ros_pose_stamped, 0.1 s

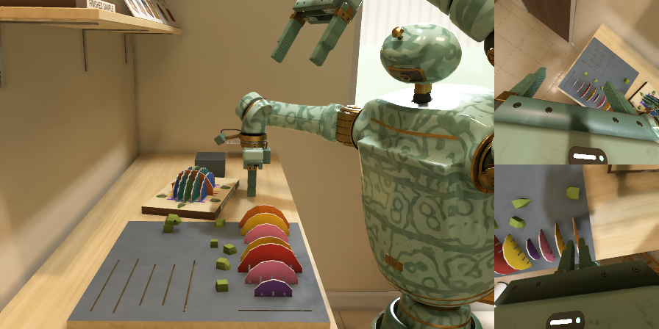R 420 -256 120, 1 0 -100, -41 -91 -1, 9. L 522 107 473, 53 0 -85, 0 -100 0, 110. Base. Camera 916 752 490, -42 -87 -26, -90 43 2
right_pose: {position: {x: 0.4205, y: -0.2561, z: 0.1199}, orientation: {x: -0.977, y: 0.211, z: -0.003, w: 0.003}}
right_gripper: {position: 0.0092}
left_pose: {position: {x: 0.5221, y: 0.1070, z: 0.4730}, orientation: {x: -0.961, y: -0.001, z: -0.275, w: 0.002}}
left_gripper: {position: 0.1100}
base: {forward: 0.0000, left: 0.0000, turn_left: 0.000}

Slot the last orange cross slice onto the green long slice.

right_pose: {position: {x: 0.4213, y: -0.2560, z: 0.1117}, orientation: {x: -0.977, y: 0.211, z: -0.003, w: 0.003}}
right_gripper: {position: 0.0132}
left_pose: {position: {x: 0.5218, y: 0.1068, z: 0.4732}, orientation: {x: -0.961, y: -0.001, z: -0.275, w: 0.002}}
